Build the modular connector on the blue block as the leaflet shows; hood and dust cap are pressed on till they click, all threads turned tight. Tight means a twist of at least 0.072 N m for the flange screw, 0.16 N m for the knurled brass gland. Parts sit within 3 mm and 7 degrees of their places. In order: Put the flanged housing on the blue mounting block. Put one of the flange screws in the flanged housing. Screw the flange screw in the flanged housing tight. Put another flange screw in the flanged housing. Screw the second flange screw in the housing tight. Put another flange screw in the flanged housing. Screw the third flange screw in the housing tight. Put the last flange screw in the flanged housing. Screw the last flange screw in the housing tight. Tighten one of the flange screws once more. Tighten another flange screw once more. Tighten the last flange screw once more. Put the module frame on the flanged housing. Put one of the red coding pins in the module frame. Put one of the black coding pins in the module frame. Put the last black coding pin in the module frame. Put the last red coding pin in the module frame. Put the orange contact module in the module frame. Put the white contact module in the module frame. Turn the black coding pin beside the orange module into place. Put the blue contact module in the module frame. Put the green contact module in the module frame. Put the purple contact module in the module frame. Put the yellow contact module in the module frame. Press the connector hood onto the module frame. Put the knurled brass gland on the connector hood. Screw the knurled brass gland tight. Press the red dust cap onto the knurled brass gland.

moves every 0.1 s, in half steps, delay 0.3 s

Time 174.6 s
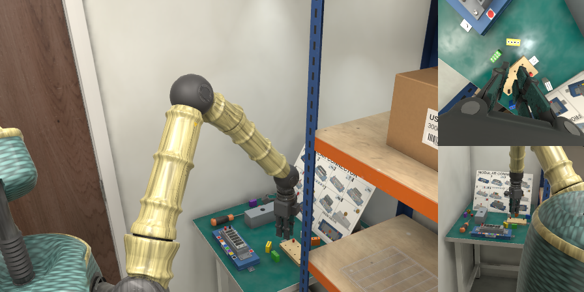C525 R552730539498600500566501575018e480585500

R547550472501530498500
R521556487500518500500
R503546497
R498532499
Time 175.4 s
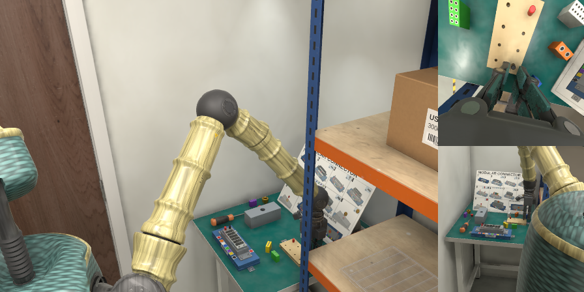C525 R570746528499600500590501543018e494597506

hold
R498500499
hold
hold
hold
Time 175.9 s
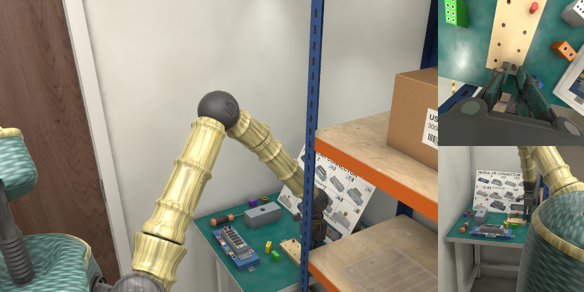C525 R570746528499600500590501543018e494597506

hold
R496498500
R496496500499502497500
hold
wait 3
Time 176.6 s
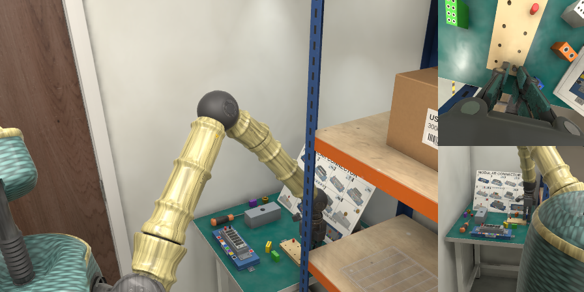C525 R569746529500600500590500543018e493597507

hold
hold
hold
R500498500
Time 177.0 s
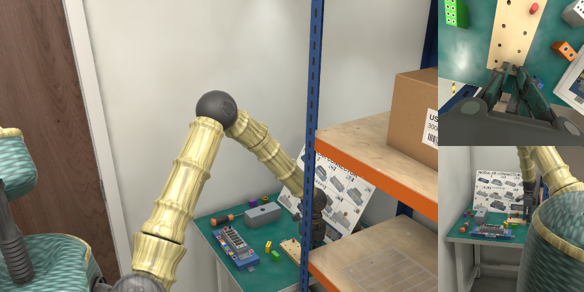C525 R569746529500600500590500543018e493597507

hold
hold
hold
R499498497500500500482
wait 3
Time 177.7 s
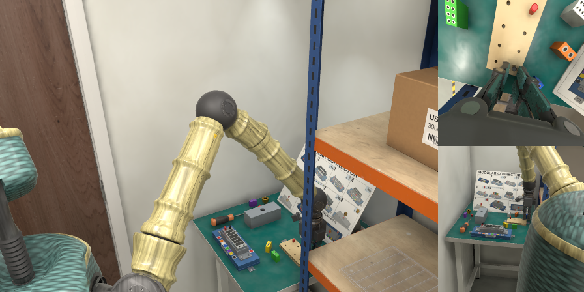C525 R569746529500600500590500543017e493597507

hold
hold
R497480501
R493462501500496500500
R470452505500484500500
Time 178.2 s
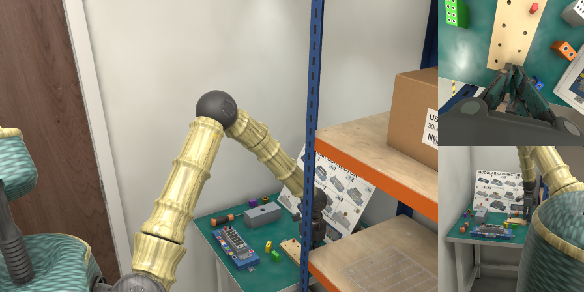C525 R569746528500600500590500543007e493597507

R447454508500470500500
R432462512500456500500
R423472513500448500500
R423476513499442502500
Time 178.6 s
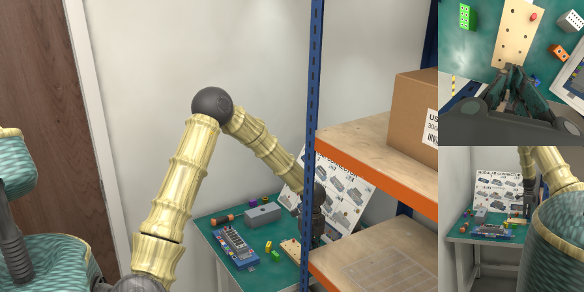C525 R565738529500600500586500550007e487590503

R427476513499438502500
R430478512500436500500
R428478511500436500500
R430478512499438502500
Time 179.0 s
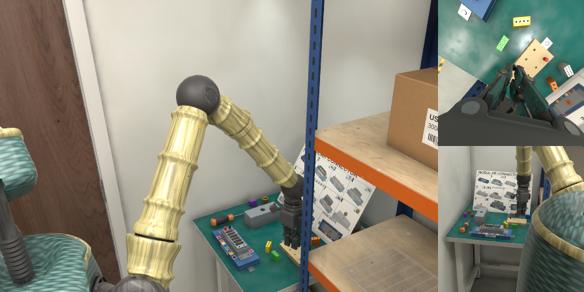C525 R549732532500600500559500581007e480580495

R429478514499438502500
R427478513499438502500
R425478512502438501500
R418480513502442501500
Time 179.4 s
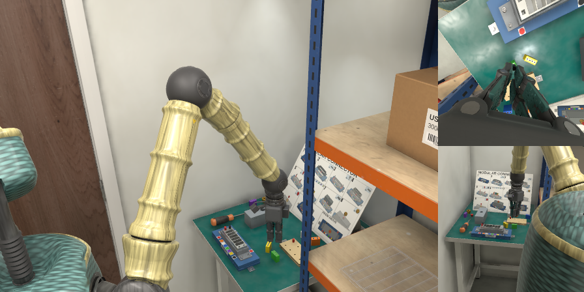C525 R536728534500600500521500598007e477575489

R420486514499450502500
R439512511499464502500
R465536507499478502500
R486544503
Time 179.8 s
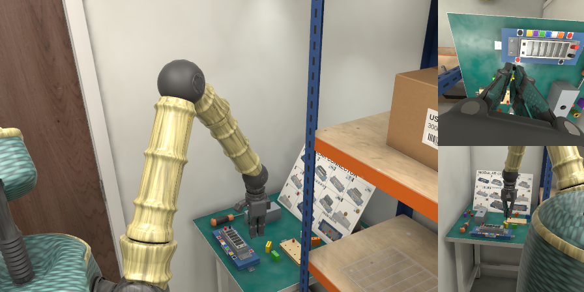C525 R517723538500600501470499595007e471568481

R496534500
R498518499
hold
hold
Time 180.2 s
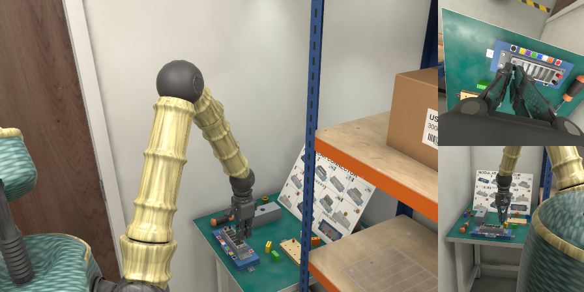C525 R510730539499600500457500590007e474571485

hold
hold
hold
hold
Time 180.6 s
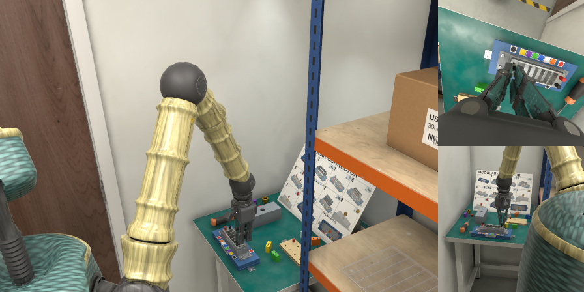C525 R510731539499600500457499590007e474572486

R498502499501500498500
R498508499501498498500
R498510499
R500510500
R500510500
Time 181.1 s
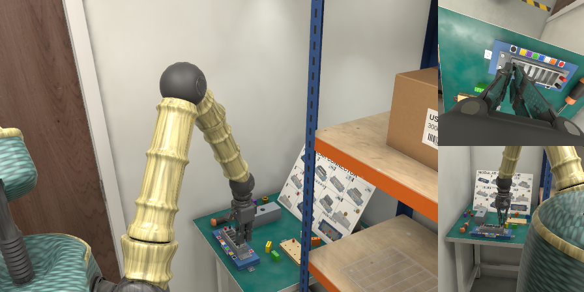C525 R510732539500600500456500590007e474572486

R500510500
R500510500
R500508500
hold
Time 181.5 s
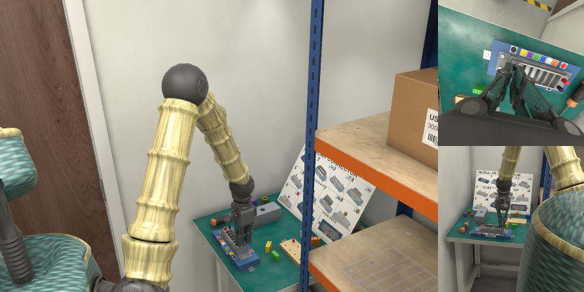C525 R510734539500600500456499590007e475573487

hold
R500500500500500500500
hold
hold
hold
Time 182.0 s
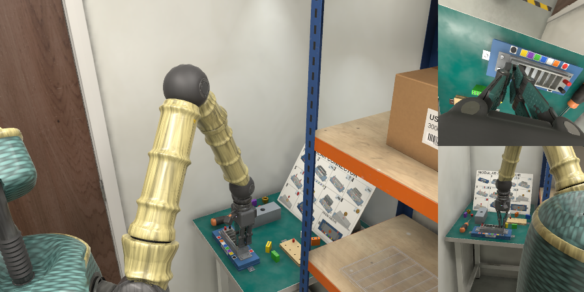C525 R510735539499600500456499590007e476574488

R500500500500500500510
hold
hold
R498498499
